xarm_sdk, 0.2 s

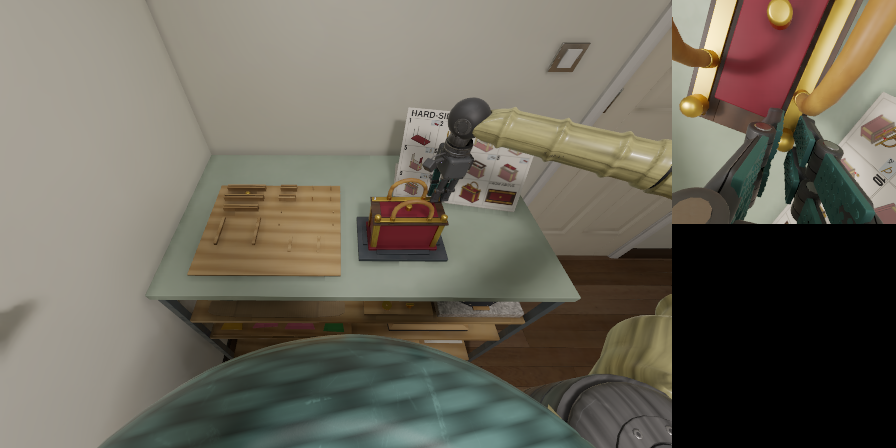R 629 -401 167, 0 0 -100, 100 -7 0, 13. Base. Head -10 51. Camera 125 -15 723, 62 -11 -78, -17 -99 0
arm.set_servo_cartesian([629.4, -401.0, 167.2, 179.8, 0.0, 86.1])
arm.set_gripper_position(100)
base.move(0.0, 0.0, 0.0)
head.move(-9.9, 50.9)

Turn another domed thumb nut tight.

arm.set_servo_cartesian([629.7, -400.8, 167.0, 180.4, 0.1, 62.7])
arm.set_gripper_position(0)
base.move(0.1, 0.1, 0.0)
